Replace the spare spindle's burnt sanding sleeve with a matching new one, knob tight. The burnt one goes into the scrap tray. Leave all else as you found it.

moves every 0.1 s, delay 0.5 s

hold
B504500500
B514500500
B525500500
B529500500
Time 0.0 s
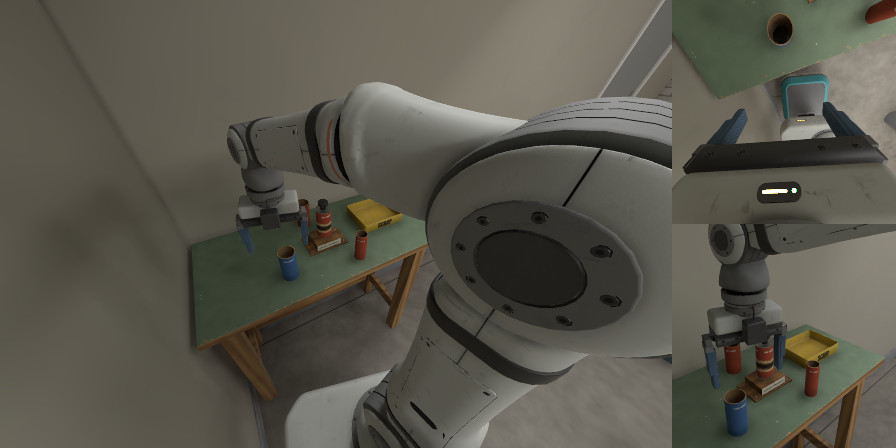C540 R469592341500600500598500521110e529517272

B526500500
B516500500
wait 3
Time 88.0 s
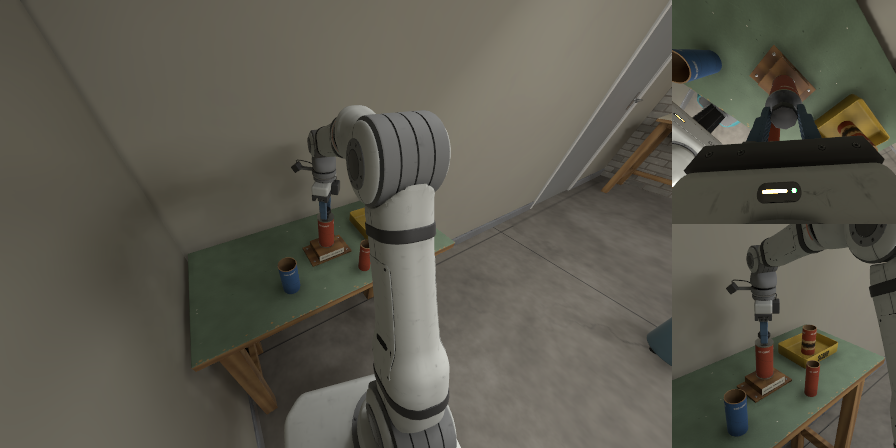C540 R493613398500600500544500590037e518527312

R499500501500559501500
R499500501500559501500
R500500501501559501500
R500500501501558501500
R500500501501558501500
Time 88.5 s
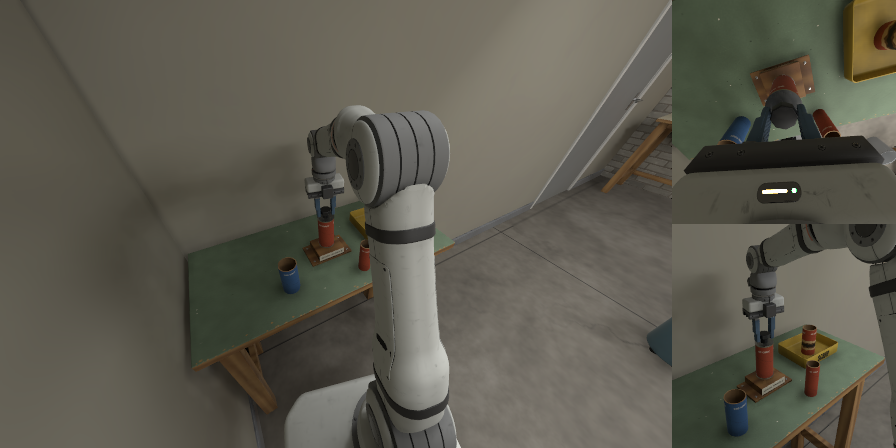C540 R493613398501600500600499497037e518527313

R500500501501559501500
R500500501501559501500
R500500501501559501500
R500500501501558501500
R500500501501558500500
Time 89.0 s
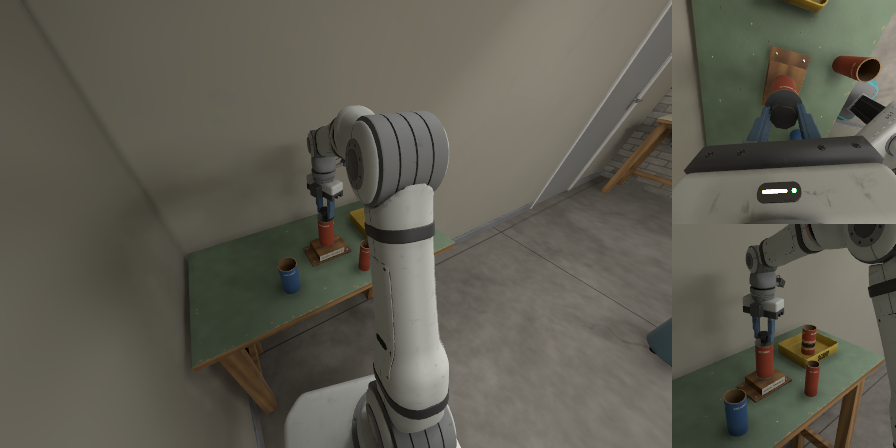C540 R493613398501600499557499418037e518527313

R500500500501557500500
R500500500501550500500
R500500500501540500500
R500500500500523500500
hold
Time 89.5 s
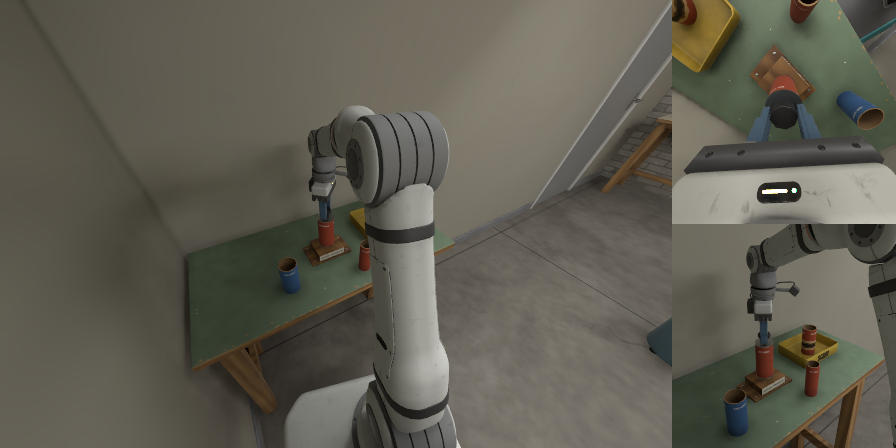C540 R492613398500600499457499410037e518527313

hold
R500500500500500500500
R500500500500499500510
R500500500500494499500
R500500500500488499500
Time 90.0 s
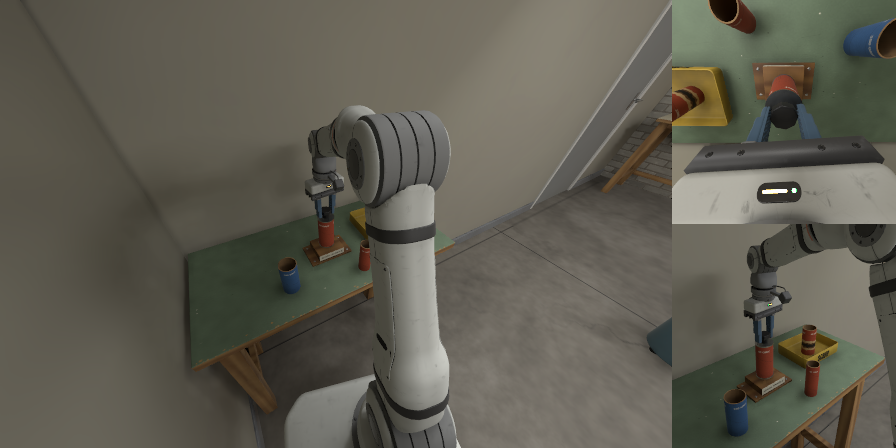C540 R493613398500600500415500448037e518527313

R500500500501477500500
R500500500501466500500
R500500500500455499500
R500500500500447499500
R500500500500443500500
R500499500500442500500
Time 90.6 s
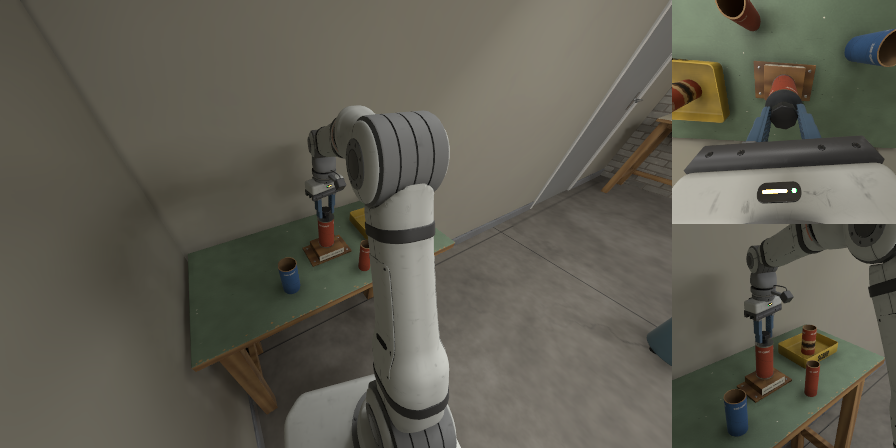C540 R493613398500600500425500434040e518527313

R500499500500441500500
R500500500500441500500
R500500500500442500500
R500500500501442499500
R500500500501441499500
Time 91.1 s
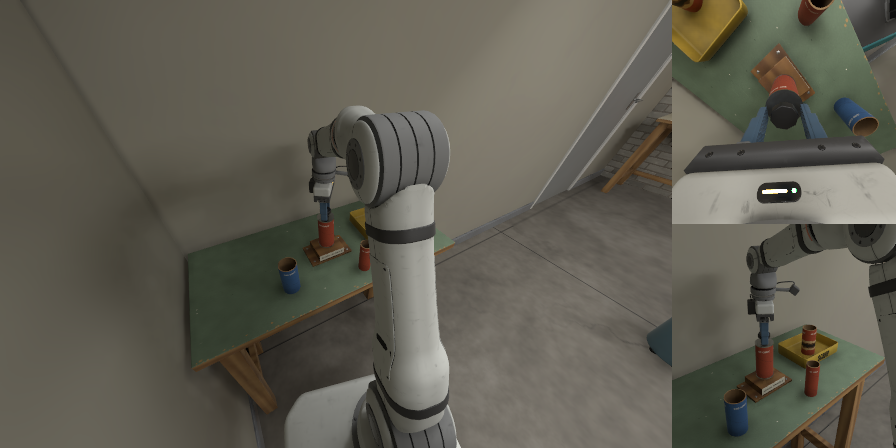C540 R492613398500600500508500400047e518527313

R500500499500441500500
R500500499499442500500
R500500500500442499500
R500500500501441499500
R500499500500441500500
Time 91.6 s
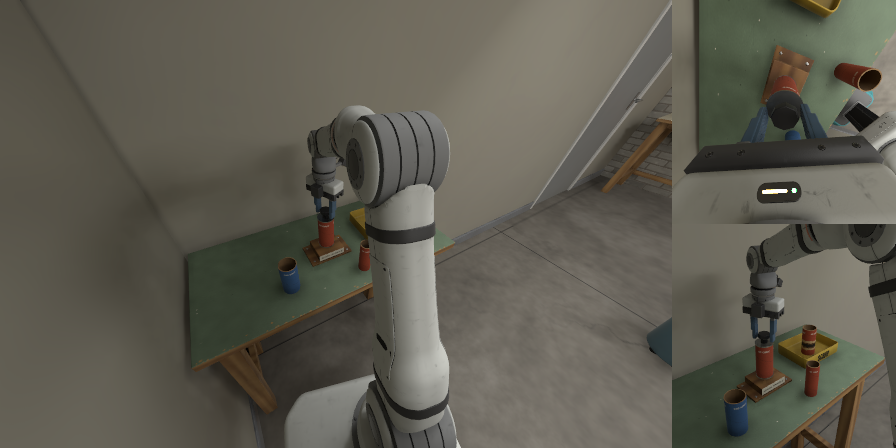C540 R492613398500600501590500457047e518527312

R501499500500442500500
R500500500500442499500
R500500500500441499500
R500500500500441500500
R500500500500442500500
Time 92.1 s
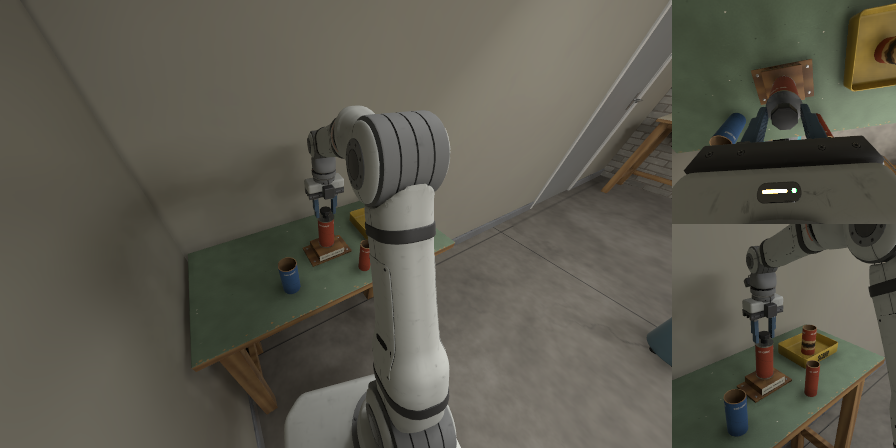C540 R492613398500600500582500557047e518527313

R500500499500442500500
R500499500500441499500
R500500500501441500500
R500500500501442500500
R500500499500443500500
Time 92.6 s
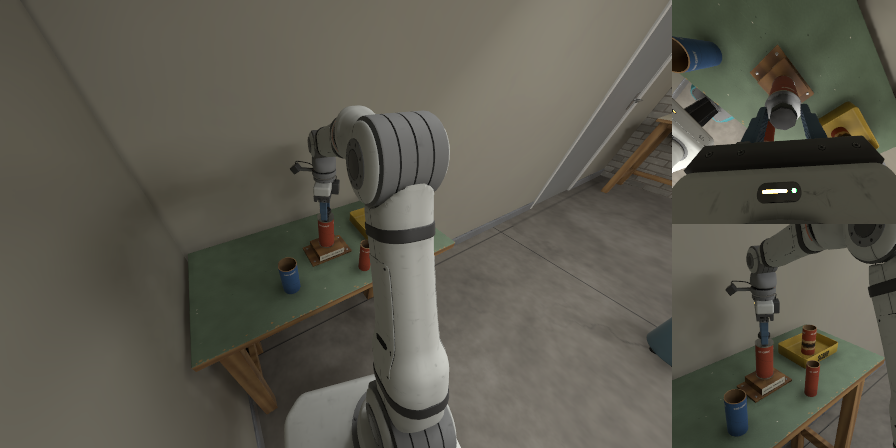C540 R493613398500600500493500600047e518527313

R500499500500450499500
R500500500500459500500
R500500500500471500500
R501500500500481500460
R500500500500494500460
